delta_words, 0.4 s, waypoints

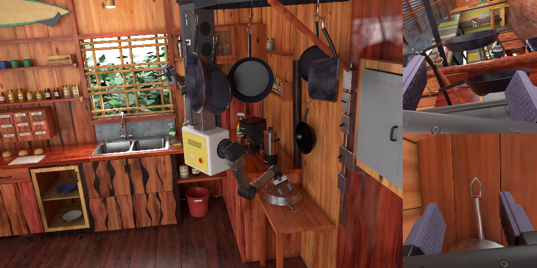R 541 1164 2214, 38 77 -50, -92 33 -19, 65. L -220 256 2105, 6 3 -100, 37 93 5, 94. Base. Camera 1352, -2 30 95, 100 7 0

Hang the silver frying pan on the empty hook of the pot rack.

R right 35 down 117 away 33 tipaway 4 ccw 1 tipleft 1 close 26 L right 0 B500500500
